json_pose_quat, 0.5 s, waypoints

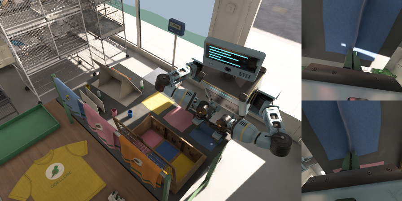R 351 -15 19, 0 0 -100, 100 -4 0, 3. L 358 143 18, 0 1 -100, -100 3 0, 2. Base. Camera 1252 377 1242, -51 -48 -72, -69 73 0
{"right": {"position": [0.351, -0.015, 0.019], "rotation": [0.001, -0.722, -0.692, -0.002], "gripper": 0.003}, "left": {"position": [0.358, 0.143, 0.018], "rotation": [0.003, -0.697, 0.717, 0.002], "gripper": 0.002}, "base": [0.000, 0.000, 0.000]}

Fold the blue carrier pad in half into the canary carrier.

{"right": {"position": [0.351, -0.016, 0.063], "rotation": [0.004, -0.720, -0.694, -0.003], "gripper": 0.006}, "left": {"position": [0.358, 0.142, 0.063], "rotation": [-0.001, -0.697, 0.717, -0.002], "gripper": 0.000}}
